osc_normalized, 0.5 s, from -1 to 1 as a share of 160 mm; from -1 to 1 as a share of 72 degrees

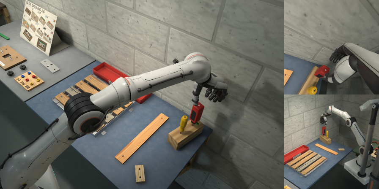R 890 -14 1130, -1 0 -100, 100 6 -1, 62, tips 22 25 176, 30 108 178, 6 108 178, -18 109 173, -39 111 155. Base. Camera 251 -463 1875, 39 59 -71, 84 -54 2

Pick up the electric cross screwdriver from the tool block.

[-0.060, 0.034, -0.297, 0.000, 0.000, 0.000, 0.10, 0.000, 0.000, 0.000, 0.000, 0.000, 0.000, 0.000, 0.000, 0.000, 0.000, 0.000, 0.000, 0.000, 0.000, 0.000, 0.000, 0.000, 0.000]
